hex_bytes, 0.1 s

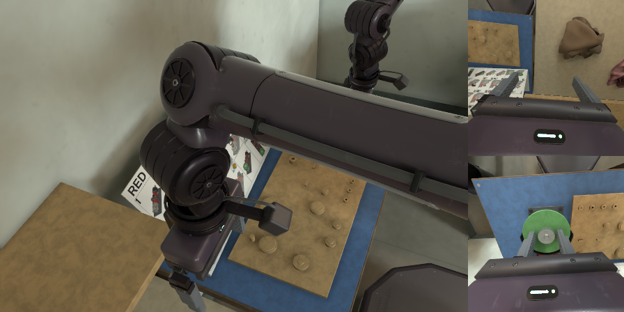R 233 785 784, 0 100 0, -40 0 -92, 43. L -79 497 251, 0 100 0, -43 0 -90, 110. Base. Camera 898, -9 75 66, 99 12 0

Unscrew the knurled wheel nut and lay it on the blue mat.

8038097FE80480681BF86800800800800800800000800800800
